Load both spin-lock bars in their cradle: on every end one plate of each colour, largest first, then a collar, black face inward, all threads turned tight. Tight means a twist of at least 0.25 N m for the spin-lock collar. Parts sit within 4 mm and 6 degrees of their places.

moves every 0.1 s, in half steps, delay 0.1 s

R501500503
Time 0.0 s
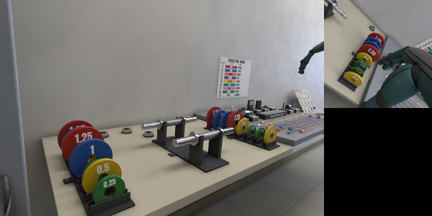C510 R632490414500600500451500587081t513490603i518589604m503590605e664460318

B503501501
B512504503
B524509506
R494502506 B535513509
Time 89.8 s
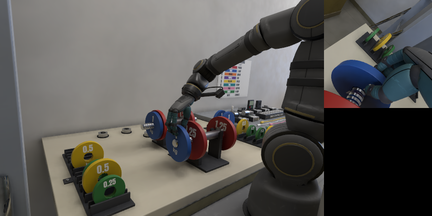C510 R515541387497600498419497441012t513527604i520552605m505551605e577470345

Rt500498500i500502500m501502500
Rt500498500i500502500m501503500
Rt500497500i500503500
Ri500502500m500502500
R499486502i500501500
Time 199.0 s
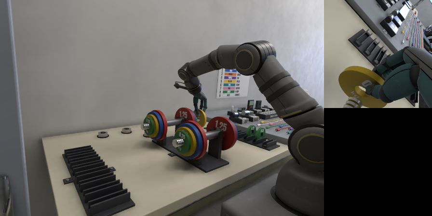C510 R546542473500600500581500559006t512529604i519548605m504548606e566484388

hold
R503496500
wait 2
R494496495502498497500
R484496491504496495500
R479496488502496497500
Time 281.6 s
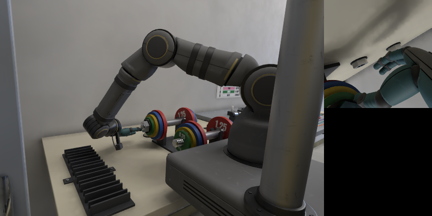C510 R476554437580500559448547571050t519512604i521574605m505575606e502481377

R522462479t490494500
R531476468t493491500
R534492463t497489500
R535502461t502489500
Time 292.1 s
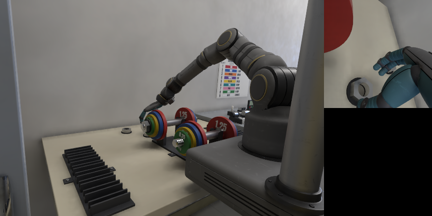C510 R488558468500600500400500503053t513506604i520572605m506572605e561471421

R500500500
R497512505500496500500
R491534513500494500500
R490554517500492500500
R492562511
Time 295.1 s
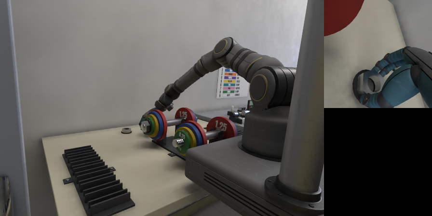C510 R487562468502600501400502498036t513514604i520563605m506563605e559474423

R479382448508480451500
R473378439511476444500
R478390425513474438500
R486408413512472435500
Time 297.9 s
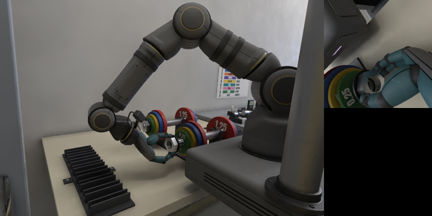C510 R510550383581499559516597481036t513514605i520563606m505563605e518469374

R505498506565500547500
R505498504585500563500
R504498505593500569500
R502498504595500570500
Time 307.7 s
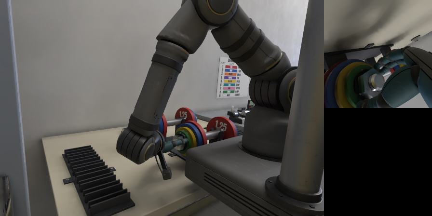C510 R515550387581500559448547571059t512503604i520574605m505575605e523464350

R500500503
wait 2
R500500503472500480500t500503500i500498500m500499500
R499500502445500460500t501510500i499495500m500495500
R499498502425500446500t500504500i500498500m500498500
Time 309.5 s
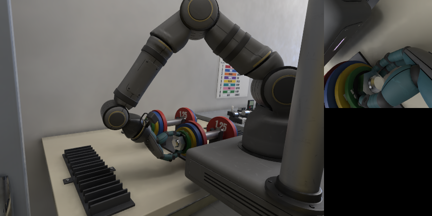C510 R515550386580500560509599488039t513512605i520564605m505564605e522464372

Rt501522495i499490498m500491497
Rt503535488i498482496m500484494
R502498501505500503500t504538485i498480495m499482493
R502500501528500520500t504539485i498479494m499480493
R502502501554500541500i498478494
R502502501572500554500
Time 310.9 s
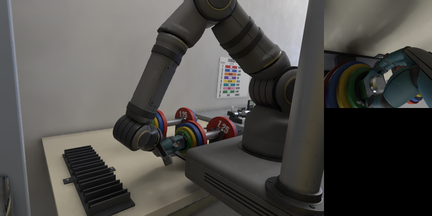C510 R515551386580501560458571556034t504515604i521560605m509564605e524461355

hold
Rt515531491i497486496m497482494
Rt506511499i499495499m499494499
Rt499500500i500501500m501500500
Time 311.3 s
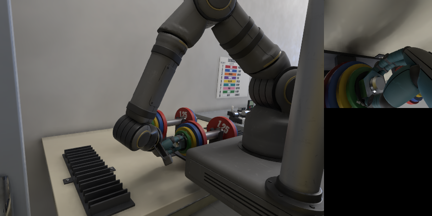C510 R515551386580501560458571556035t505515604i521560605m508564605e524461355

Rt500499500m500501500
Rt500499500i500502500m500502500
Rt501498500i500502500m500502500
Rt502494500i500506500m499504500
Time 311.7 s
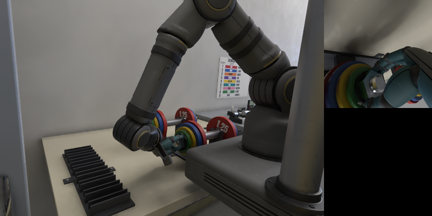C510 R515551386580500560457570557040t504512604i521563605m509568606e524461355

Rt506489499i499511500m499510499
Rt507492500m497512499
Rt506497500i499505500m498506499
Rt504501501m498499500
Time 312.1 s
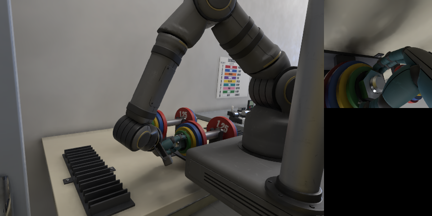C510 R515551386580500560457570557059t510504604i520573605m506578605e524461355

Rm499495501
hold
Rt501501500m500497500
hold
hold
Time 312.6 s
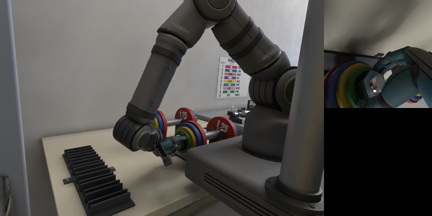C510 R515551386580500560457570557055t512506604i520572605m506573605e524461355

R477498484
R453490476500502503500
R433466504495510514500
R429438550490520527500t500501500
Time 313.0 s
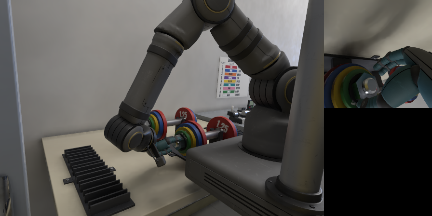C510 R510550383581501559457570557054t513506604i520572605m506573605e523463354

R431416593485526541500
R435410618483530547500
R437416632484530550500i500499500m500499500
R437430639484532553500
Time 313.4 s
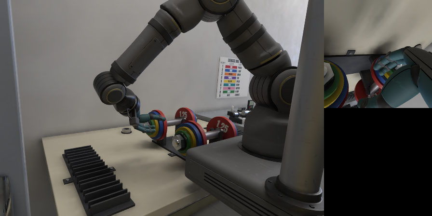C510 R497536399586527543450564559053t513507604i520572605m506573605e529455363

R435452643488534558500
R436470644491538560500
R438490645493538564500
R438506645495538565500
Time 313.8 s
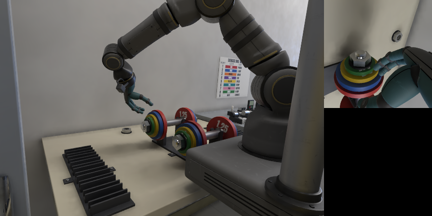C510 R483529427575563518444547568052t513507604i520572605m506572605e531454377

R439524643495538565500
R440540639497536566500
R443560634499534566500
R446578626502532566500
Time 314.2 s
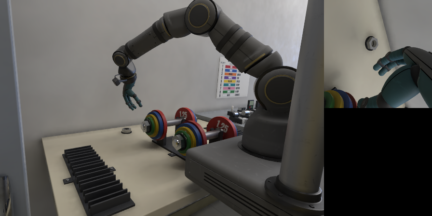C510 R473534449551586503446529579052t513507604i520572605m506572605e529460386

R450594621504530562500
R452600611506528561500
R460592594506524553500
R469574574503518544500
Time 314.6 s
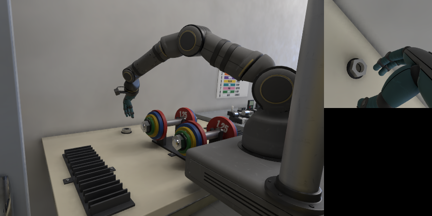C510 R462552472512599499456506590052t513507604i520572605m506572605e525477401

R481548543502510528500
hold
hold
hold
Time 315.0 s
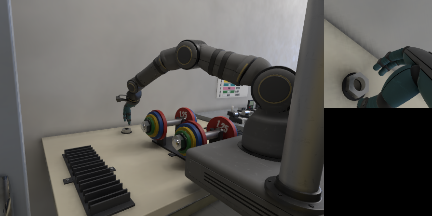C510 R459558478500600500460500592052t513507604i520572605m506572605e524482405

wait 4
R501500498
hold
hold
hold
R496522509500496500500
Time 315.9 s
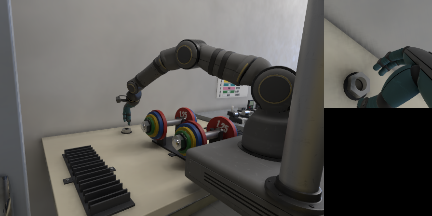C510 R459558478500600500460500592052t513507604i520572605m506572605e524482404

R491544516500492500500
R491560516
R494558508
R498538503
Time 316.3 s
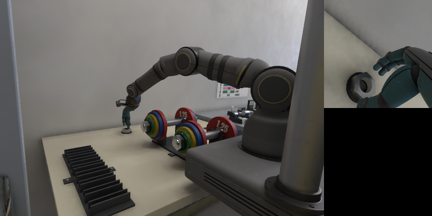C510 R457565480500600500457500590052t513507604i520572605m506572605e524488407

R500518503
hold
Rt500503500i500497500m500497500
Rt500505500i500495500m500495500
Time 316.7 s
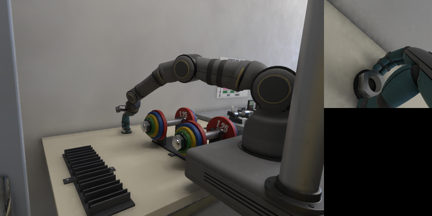C510 R457570480500600500457500590052t513507604i520571605m506572605e523493408

Rt500505500i500495500
Rt500505500i500495500m500495500
Rt500504500i500495500m500495500
Rt500504500i500495500m500495500
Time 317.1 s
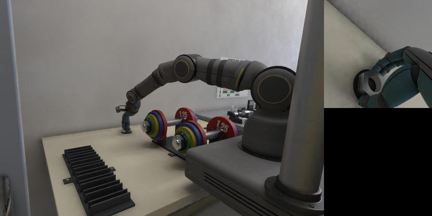C510 R457570480500600500457500590041t513512604i520566605m506566605e523493407

Rt500499500i500495500m500495500
Rt500504500i500499500m500498500
Rt501511499i499497500m500496499
Rt501518497i499495499m499495498
Rt501518497i499494499m499494498
Rt501518496i499491498m499490497
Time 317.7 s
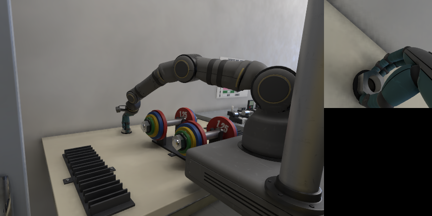C510 R457570480500600500457500590038t513513605i520563606m506564606e523493407

Rt501517497
hold
hold
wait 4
R506472495
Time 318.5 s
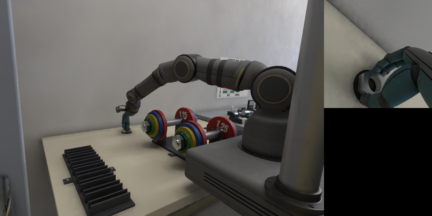C510 R457570480500600500457500590037t512514604i520563605m505564605e523493407

R513442489
R522402486493498507500
R530380485484498516500
R540360489475498521500
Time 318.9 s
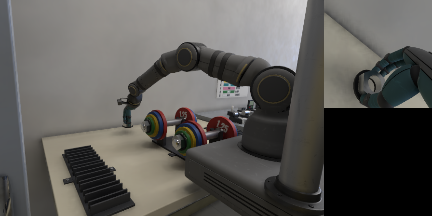C510 R459559478498600498456501590037t512514604i519563605m505564605e525484406

R548352488471496526500
R569356483468496531500
R590372474467496533500
R617404464471498531500
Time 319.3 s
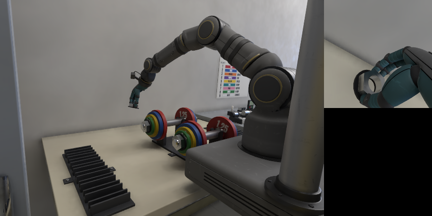C510 R471531474479595478454510588037t512514604i519563605m505564605e547461408

R638438456477498528500
R651470451481498526500
R655488449484498526500e628456456
R655498449482498524500
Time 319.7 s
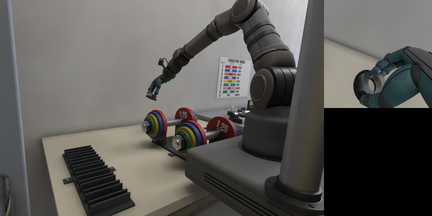C510 R493523466465588468451512587037t512514604i519563605m505564605e565451403

R655500449484500523500
R656500447485500524500
R656500447485500524500
R655500449484498526500
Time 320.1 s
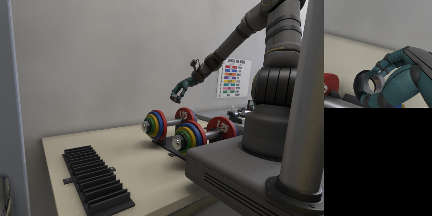C510 R524523455451578460450512586037t512514604i519563605m505564605e585444390

R655500449484498526500
R655500449484498526500
R655504449484498526500
R648518451483498527500e583530498
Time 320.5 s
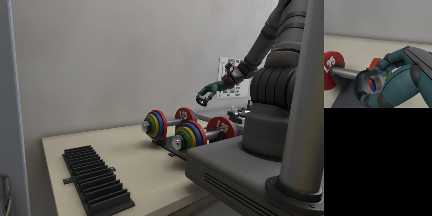C510 R548523447442567454448512584037t512514604i519563605m505564605e590444385

R638536456481498533500
R614558464479498546500
R591578472477496560500
R568600480474496567500
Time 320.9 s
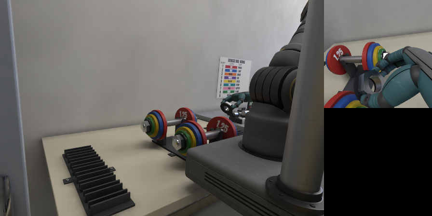C510 R573532438426541446444507582037t512514604i519563605m505564605e614458388

R549610483474496567500
R522598479478496555500
R500572476484498540500
R492540480492498521500
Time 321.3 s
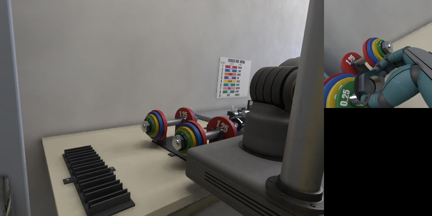C510 R579547435419507441441498581037t512514604i519563605m505564605e627481395

R493516490496500509500
R497502498499500502500
hold
hold
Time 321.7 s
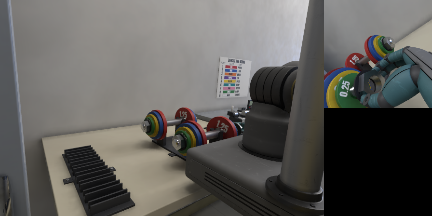C510 R578550433419499441441496581037t512514604i519563605m505564605e629489396

hold
hold
R498500503
hold
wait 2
